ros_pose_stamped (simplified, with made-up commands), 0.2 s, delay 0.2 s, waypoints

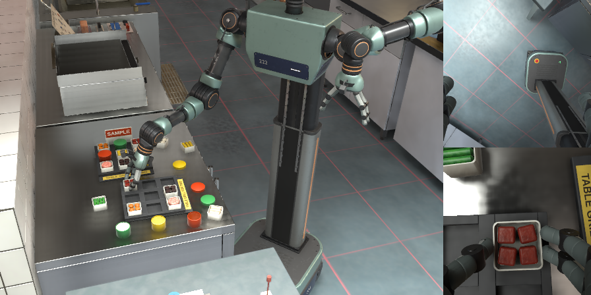R 599 -380 43, 30 -28 -91, -68 -73 0, 47, tips 0 -32 146, 12 32 147, -12 32 146. L 314 327 442, 0 0 -100, 0 -100 0, 126, tips 0 75 145, 12 -74 147, -12 -74 147. Base. Camera 1735 737 1226, -71 -44 -55, -53 84 2
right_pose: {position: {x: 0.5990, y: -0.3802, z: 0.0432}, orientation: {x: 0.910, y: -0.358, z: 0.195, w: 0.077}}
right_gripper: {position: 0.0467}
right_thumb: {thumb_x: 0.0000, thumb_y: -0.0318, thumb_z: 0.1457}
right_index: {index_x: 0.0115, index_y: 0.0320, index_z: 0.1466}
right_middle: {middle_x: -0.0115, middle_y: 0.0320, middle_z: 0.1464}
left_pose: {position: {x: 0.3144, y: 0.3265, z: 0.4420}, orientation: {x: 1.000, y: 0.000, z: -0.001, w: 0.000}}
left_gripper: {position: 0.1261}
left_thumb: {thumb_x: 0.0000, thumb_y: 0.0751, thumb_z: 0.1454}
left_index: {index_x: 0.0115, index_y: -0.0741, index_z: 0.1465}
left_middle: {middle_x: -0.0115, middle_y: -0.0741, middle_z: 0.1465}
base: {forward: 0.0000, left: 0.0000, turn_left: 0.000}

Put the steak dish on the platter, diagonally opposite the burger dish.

right_pose: {position: {x: 0.5993, y: -0.3803, z: 0.0417}, orientation: {x: 0.909, y: -0.363, z: 0.192, w: 0.076}}
right_gripper: {position: 0.0317}
right_thumb: {thumb_x: 0.0000, thumb_y: -0.0303, thumb_z: 0.1457}
right_index: {index_x: 0.0115, index_y: 0.0310, index_z: 0.1471}
right_middle: {middle_x: -0.0115, middle_y: 0.0310, middle_z: 0.1467}
left_pose: {position: {x: 0.3140, y: 0.3259, z: 0.4423}, orientation: {x: 1.000, y: 0.000, z: 0.000, w: 0.000}}
base: {forward: 0.0005, left: 0.0002, turn_left: 0.000}
